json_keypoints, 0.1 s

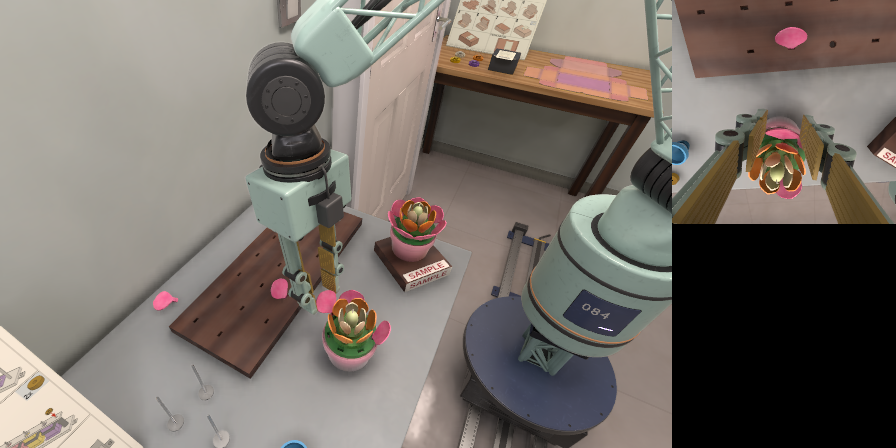R 576 -541 123, 2 14 -99, -98 21 1, 45. Camera 907 -343 636, -65 -33 -68, -48 88 3
{"arm": {"points": [573.1, -558.2, 242.2, 607.9, -548.2, 123.2, 544.2, -534.4, 123.6]}}

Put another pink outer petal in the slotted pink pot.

{"arm": {"points": [572.9, -554.0, 236.4, 608.2, -546.2, 117.5, 544.7, -532.4, 117.3]}}
